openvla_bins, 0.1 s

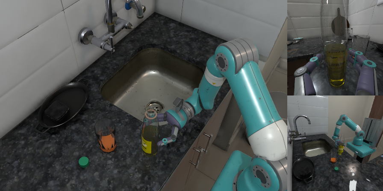R 28 121 842, -78 49 -40, -63 -59 51, 62, tips 0 -38 122, 10 38 123, -10 38 123. Camera 1685, -1 -64 -77

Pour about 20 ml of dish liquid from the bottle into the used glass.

128 128 128 128 128 128 139 128 127 128 128 128 128 128 128 128
